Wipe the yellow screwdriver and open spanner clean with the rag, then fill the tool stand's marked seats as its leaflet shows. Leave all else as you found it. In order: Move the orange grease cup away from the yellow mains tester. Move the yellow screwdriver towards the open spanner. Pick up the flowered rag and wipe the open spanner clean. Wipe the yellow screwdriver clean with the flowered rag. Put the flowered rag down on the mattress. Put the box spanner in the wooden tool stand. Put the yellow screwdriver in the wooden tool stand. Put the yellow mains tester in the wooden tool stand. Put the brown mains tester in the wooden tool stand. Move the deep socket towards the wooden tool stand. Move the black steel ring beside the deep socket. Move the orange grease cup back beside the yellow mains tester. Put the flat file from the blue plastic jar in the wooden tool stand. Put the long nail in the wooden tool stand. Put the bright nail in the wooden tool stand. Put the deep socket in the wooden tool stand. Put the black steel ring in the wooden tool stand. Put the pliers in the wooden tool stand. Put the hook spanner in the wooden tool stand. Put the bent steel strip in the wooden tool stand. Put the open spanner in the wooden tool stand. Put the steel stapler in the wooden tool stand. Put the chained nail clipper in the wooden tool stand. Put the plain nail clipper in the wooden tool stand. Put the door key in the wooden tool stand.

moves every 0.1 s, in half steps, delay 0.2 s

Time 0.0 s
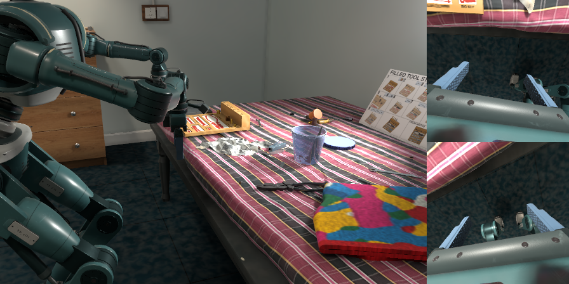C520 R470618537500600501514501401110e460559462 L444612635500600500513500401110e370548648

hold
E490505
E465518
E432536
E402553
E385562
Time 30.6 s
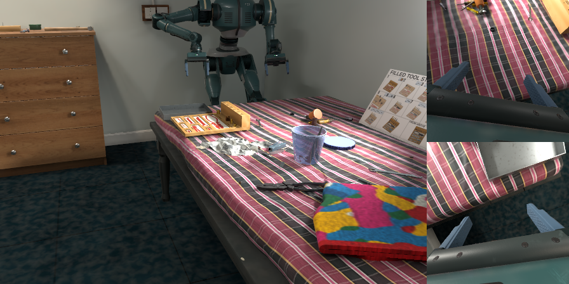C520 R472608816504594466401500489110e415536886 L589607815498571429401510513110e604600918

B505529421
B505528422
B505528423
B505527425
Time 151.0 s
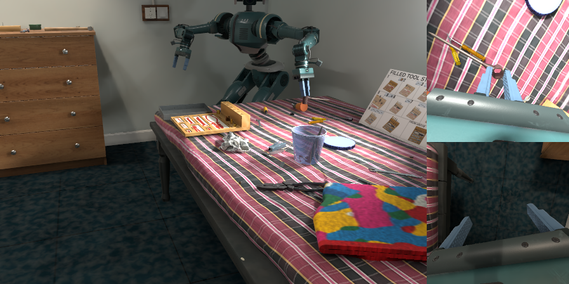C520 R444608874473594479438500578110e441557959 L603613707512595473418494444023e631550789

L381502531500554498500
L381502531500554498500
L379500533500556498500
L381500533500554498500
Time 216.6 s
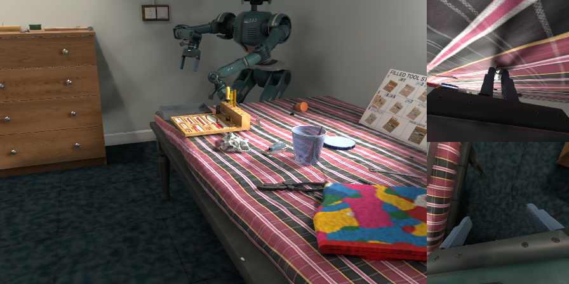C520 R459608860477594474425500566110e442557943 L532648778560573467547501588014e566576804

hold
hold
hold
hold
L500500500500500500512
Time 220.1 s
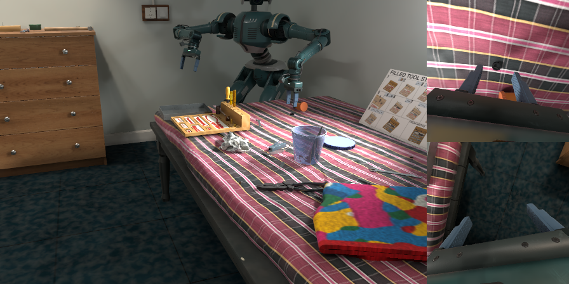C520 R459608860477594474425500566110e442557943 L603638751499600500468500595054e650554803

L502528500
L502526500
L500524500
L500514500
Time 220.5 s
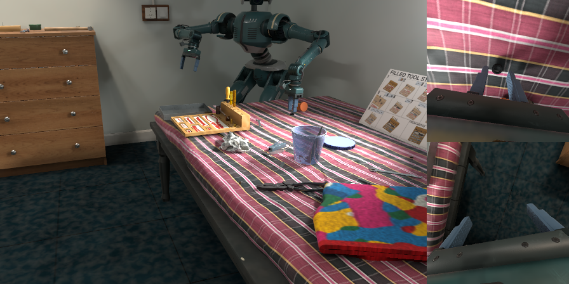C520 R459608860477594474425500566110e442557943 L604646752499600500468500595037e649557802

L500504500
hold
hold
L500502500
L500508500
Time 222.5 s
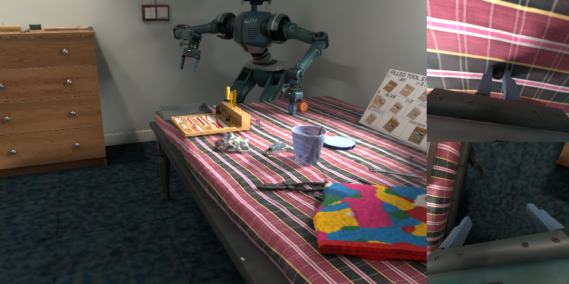C520 R459608860477594474425500566110e442557943 L604650752499600500468500595020e647558802

L500470500
L496438501500500498500
L473424506
L444428515
L418444523
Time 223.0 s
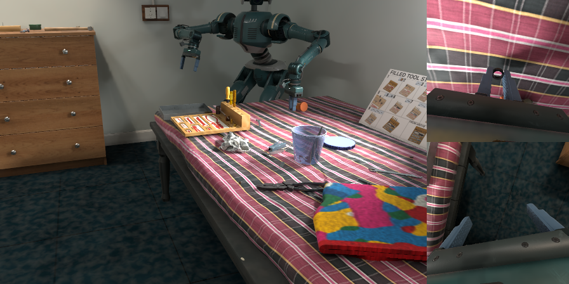C520 R459608860477594474425500566110e442557943 L603642752500600500468500595020e649556802

L401462529
L391482530
L387496531
L385500531e426518468
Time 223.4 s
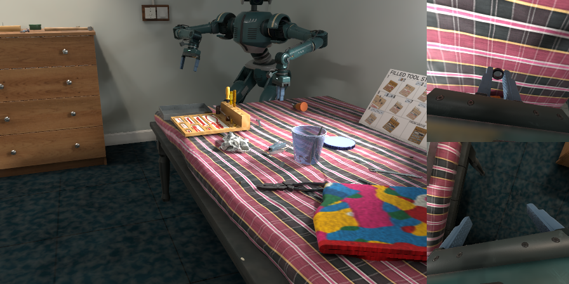C520 R459608860477594474425500566110e442557943 L581631758501600500468500595020e642557798

L385500531
L387500531
L387502533
L387500531
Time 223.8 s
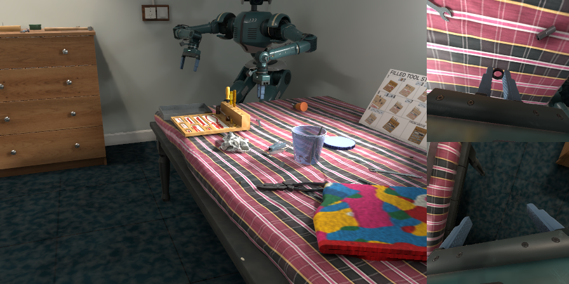C520 R459608860477594474425500566110e442557943 L559631764501600500468500595020e629560793

L387500531
L387504531
L389510531e396510506
L395528530e397512514
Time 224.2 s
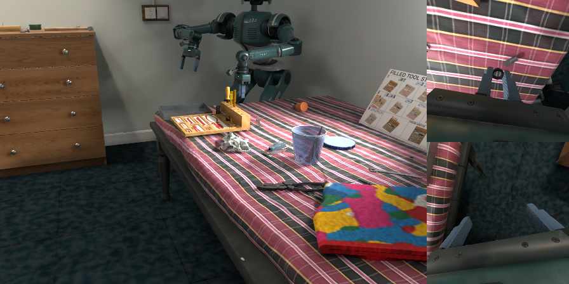C520 R459608860477594474425500566110e442557943 L531631772501600500468500595020e603566790

L406548526
L435562517
L466566510
L490556503
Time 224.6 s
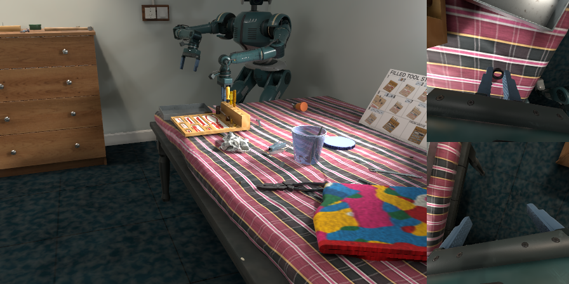C520 R459608860477594474425500566110e442557943 L511640777501600500468501595020e582571795

L498540500
L500520498
L502508500502500500500
L502500500
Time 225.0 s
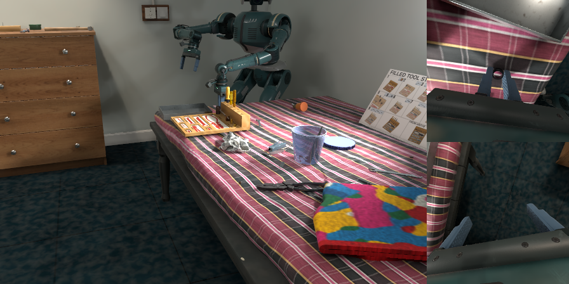C520 R459608860477594474425500566110e442557943 L509649778500600500468501595020e579575797

hold
L500500500
L500504500
L500510500
L500512500
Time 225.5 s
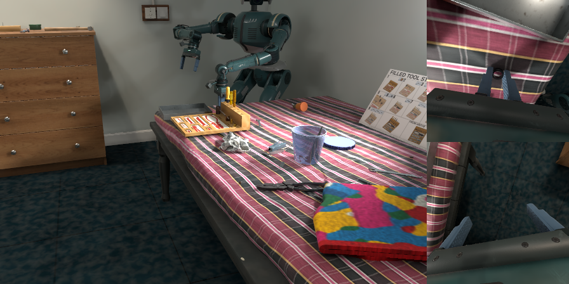C520 R459608860477594474425500566110e442557943 L509649778500600500468500595020e579575797

L500512500
L500500500
hold
hold
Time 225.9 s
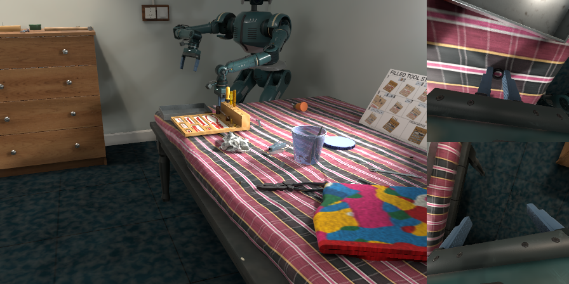C520 R459608860477594474425500566110e442557943 L509650778500600500468500595020e579576798

hold
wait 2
L500500500500500500512
hold
hold
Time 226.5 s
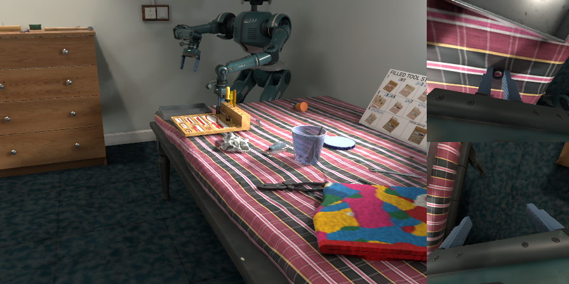C520 R459608860477594474425500566110e442557943 L509650778500600500468500595020e579576798

hold
hold
hold
L500466500
L506434499500498500505
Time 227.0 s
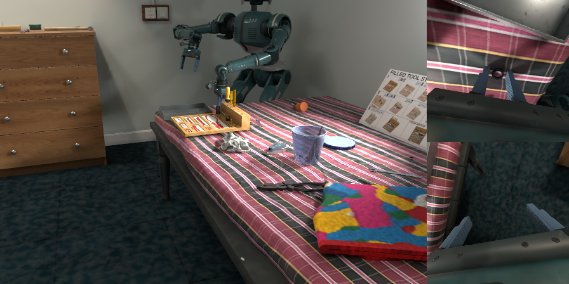C520 R459608860477594474425500566110e442557943 L509650778500600500468500595032e579576798

L538424499497482504500
L575438500497464506509
L601458498495450505500
L617478498493444505507e627482487
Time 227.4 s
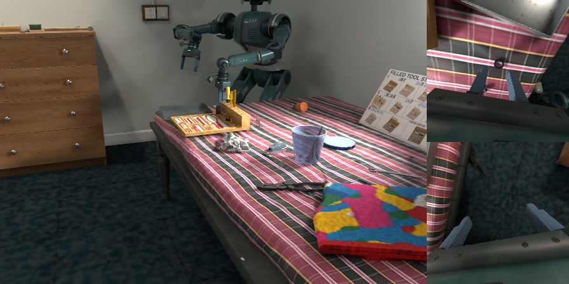C520 R459608860478594474425500566110e442557943 L513639778499600499463500593037e586571794

L626494497491444505500
L630500497492444503507
L630502497492442503500
L628500497492442503507
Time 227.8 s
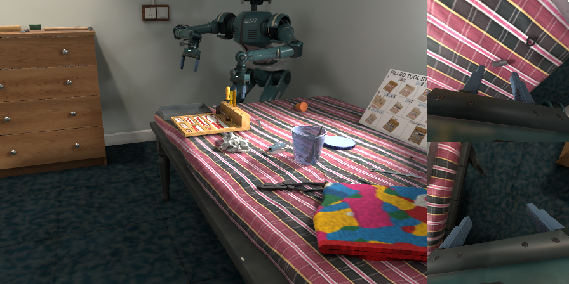C520 R459608860477594474425500566110e442557943 L541633777496600491426503568056e621567792

L628500497492444503500
L628500497492444503506
L628500497489444505500
L628500497489444505507
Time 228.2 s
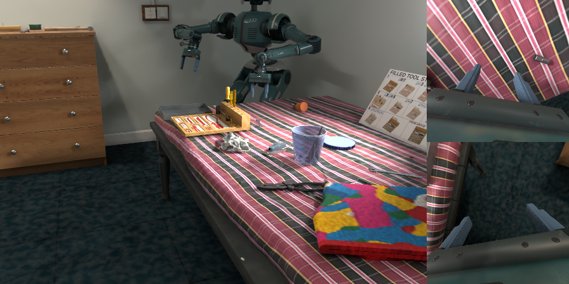C520 R459608860478594474425500566110e442557943 L569633777499598483405504530070e645559800

L630500497492444503500
L630500497492444503507
L630500497490444501500
L621498498490448499500e543452554
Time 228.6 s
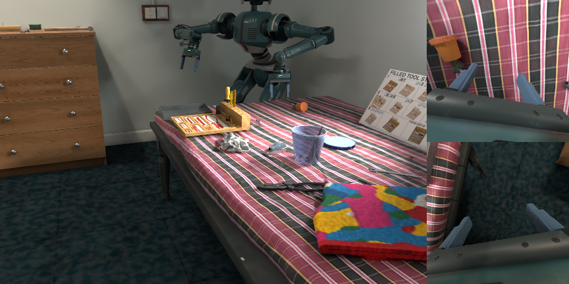C520 R459608860477594474425500566110e442557943 L598633776504597476401501487083e662546812

L575498500496468497500e526474534
L524500501
L502502500500498498500
hold
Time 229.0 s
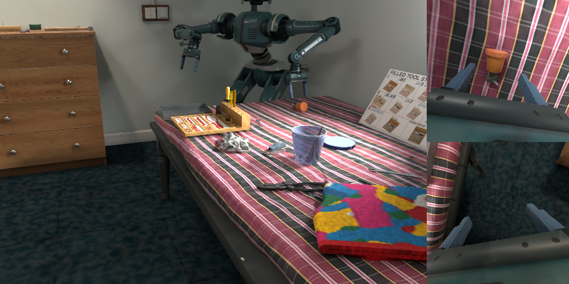C520 R459608860477594474425500566110e442557943 L618632776512596473409500458086e667539820

hold
L508522487500498500486
L515542476500494500480
L515544478
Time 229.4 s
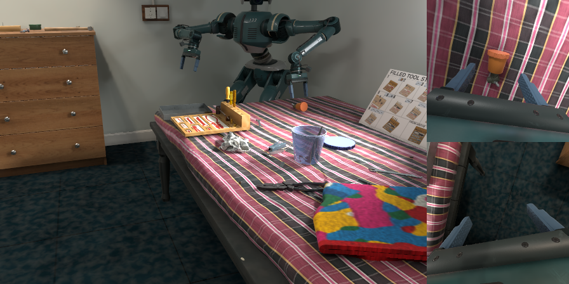C520 R459608860477594474425500566110e442557943 L618633776513595473410500457086e667539820

L510536485500496500500
L507530493
L502524498
L500512500
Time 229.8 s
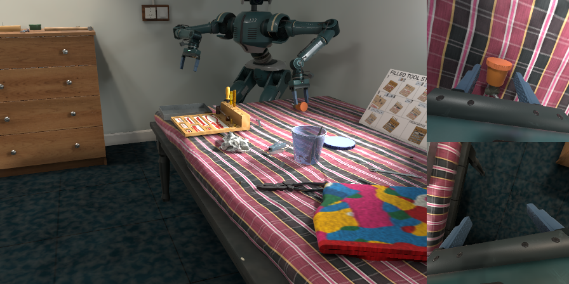C520 R459608860477594474425500566110e442557943 L621641772514596474411501453066e665543816

hold
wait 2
L500502500
L500508500
L500512500
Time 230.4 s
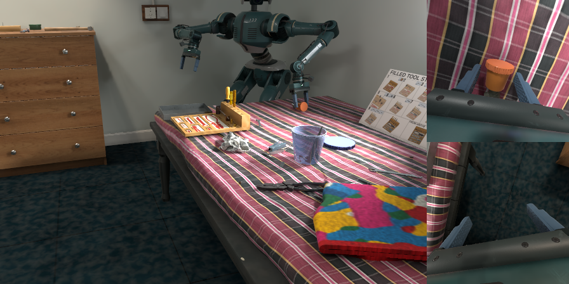C520 R459608860477594474425500566110e442557943 L621645771514596474412500453066e664544815

L500512500
L500508500
hold
hold
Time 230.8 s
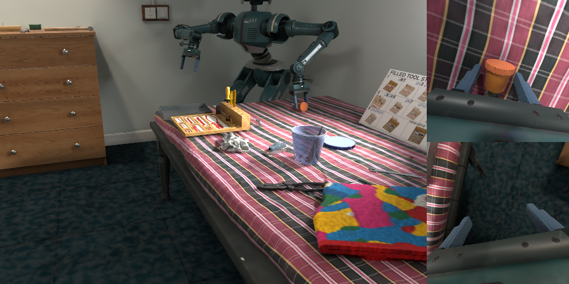C520 R459608860477594474425500566110e442557943 L621647771514596474412500453066e663545814

L500500500500500500495
hold
L500500500500500500495
hold
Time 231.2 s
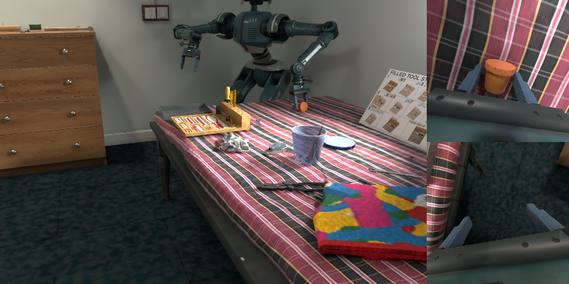C520 R459608860477594474425500566110e442557943 L621647771514595474412500453061e663545814

L500500500500500500495
hold
L500500500500500500495
hold
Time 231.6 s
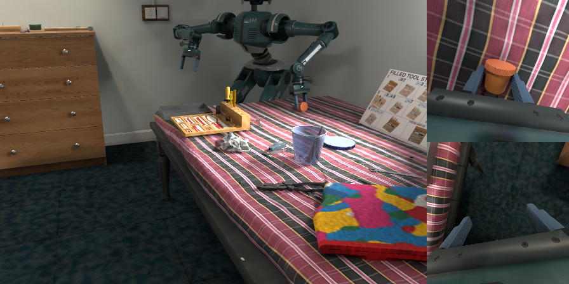C520 R459608860477594474425500566110e442557943 L621647771514595474412500453051e663545814

L500500500500500500495
hold
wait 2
L500470500498500500495
L501440496
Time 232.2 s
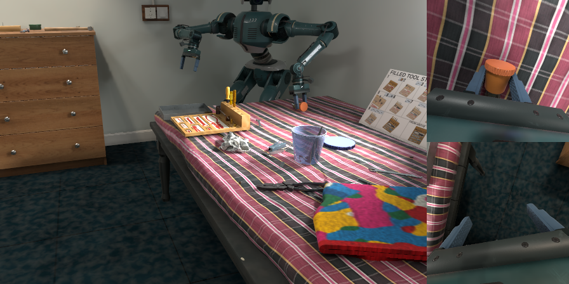C520 R459608860477594474425500566110e442557943 L621647771514595474412500453045e663545814

L503426474
L505426446
L507440420500502500500
L507458404
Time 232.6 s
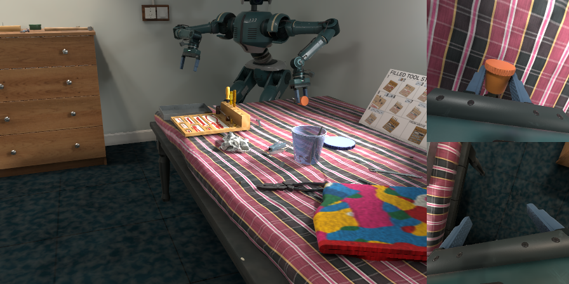C520 R459608860477594474425500566110e442557943 L622635768514595473412500453044e666540818

L508480394500502500500
L509494388500504500500
L509504388
L509512390
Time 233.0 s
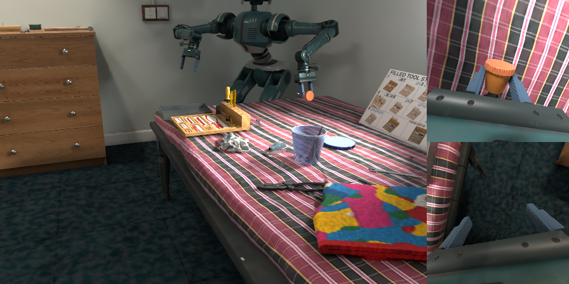C520 R459608860477594474425500566110e442557943 L624627746514595474411500455044e661546811

L508530396498502500500
L509550406
L505560436498502500500
L502562470
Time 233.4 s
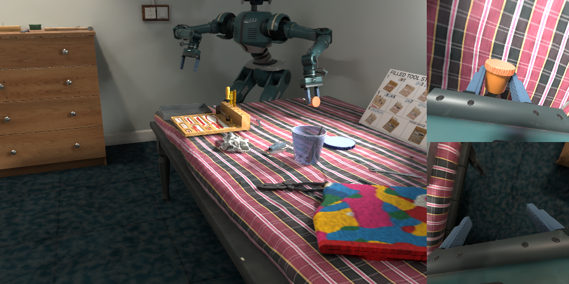C520 R459608860477594474425500566110e442557943 L625632723513596474410500456044e646558801

L503552490
L503538496
L500518500
L500506502
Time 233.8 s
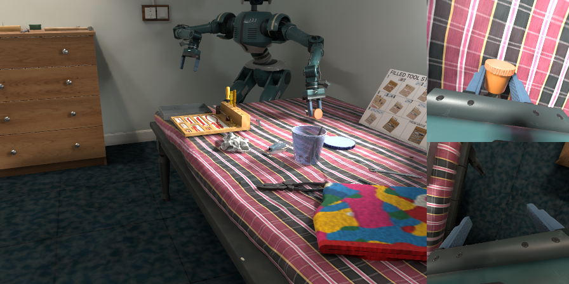C520 R459608860477594474425500566110e442557943 L626644716513596473410500457044e639565798

hold
hold
hold
L500504500
L500508500
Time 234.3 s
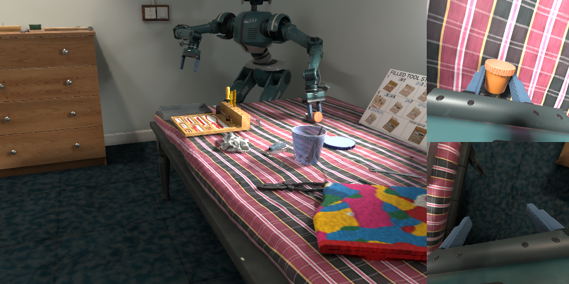C520 R459608860477594474425500566110e442557943 L626646716513595473410500457044e639565798

L500510500
L500510500
L500510500
L500500500
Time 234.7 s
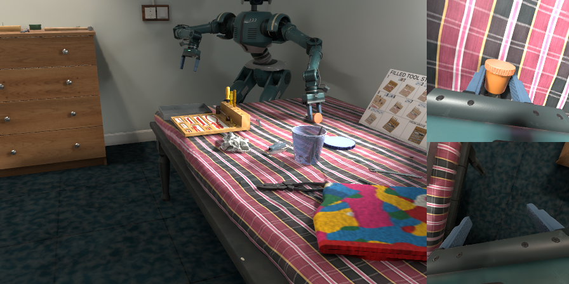C520 R459608860477594474425500566110e442557943 L626647716513595473410500457044e638566798

hold
hold
hold
hold
hold
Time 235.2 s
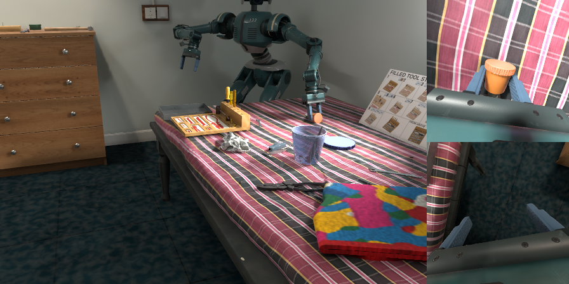C520 R459608860477594474425500566110e442557943 L626647716513595473410500457044e638566798

L500500500500500500512
hold
hold
hold
hold
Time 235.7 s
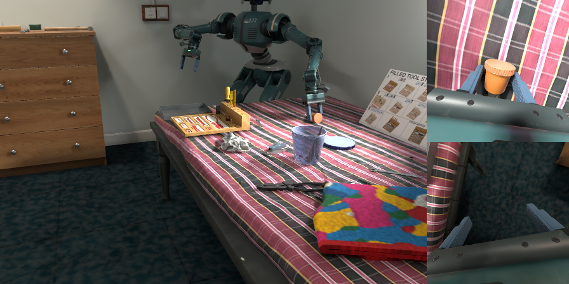C520 R459608860477594474425500566110e442557943 L626647716513595473410500457056e638566798

hold
L498466500
L493434505
L468428526499500504500
L435444550501502510500
L414454567502502512500
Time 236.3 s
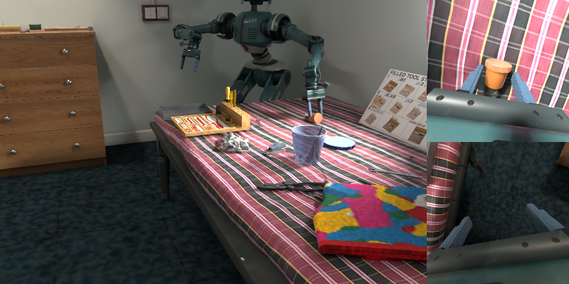C520 R459608860477594474425500566110e442557943 L625638717513595473410500457056e644560800

L407462576502502514500
L403464578502502514500
L403464578502502514500
L401464577502502514500
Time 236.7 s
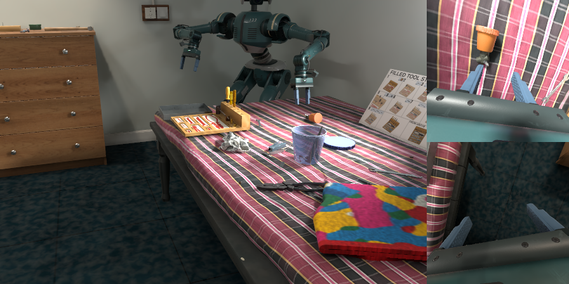C520 R459608860477594474425500566110e442557943 L606628732503596473409491458056e651555803

L400464579502502514500
L400466579502502514500
L398464579502502514500
L401464577502502514500e474504482
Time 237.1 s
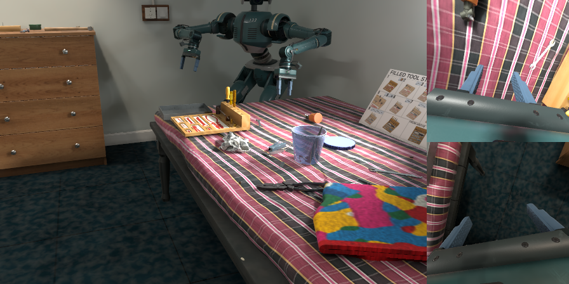C520 R459608860477594474425500566110e442557943 L585620749493596473410482460056e651554803

L403464578502502514500
L403464578502502514500
L409466572502502512500
L444478543501502508500
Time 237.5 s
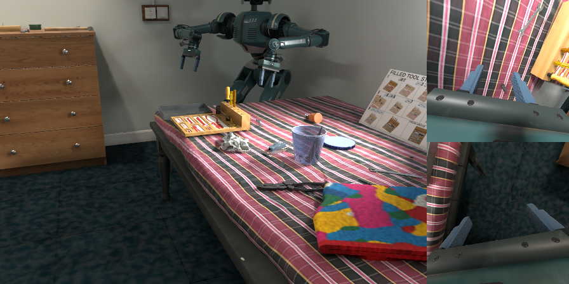C520 R459608860477594474425500566110e442557943 L563612766482595474412473461056e644556799

L482492514
hold
hold
L500502500
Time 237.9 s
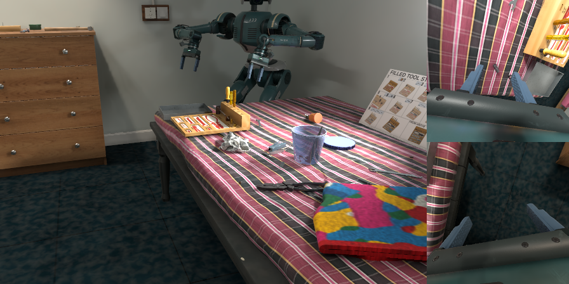C520 R459608860477594474425500566110e442557943 L553608774477594474413468461056e640558797

hold
L500502500
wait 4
R506502497499502496500
R515502490495502491500
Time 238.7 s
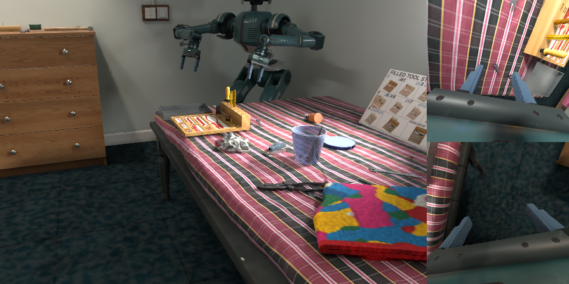C520 R459608860477594474425500566110e442557943 L553608774477594474413469461056e640558797

R526504483492504485500
R537504479489508476500e500504498
R548502474486510470500e500502498
R559498468485512464500e501506494
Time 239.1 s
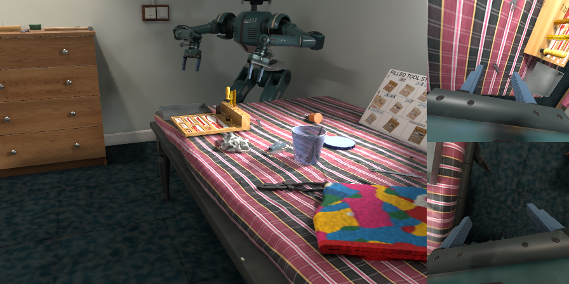C520 R465609857488595470428513569110e442558943 L553608774477594474413469461056e640558797

R570494463484516455500e501510494
R576486458481520447500e503512494
R581476454482524441500e503512492
R583464451483528433500e503512492
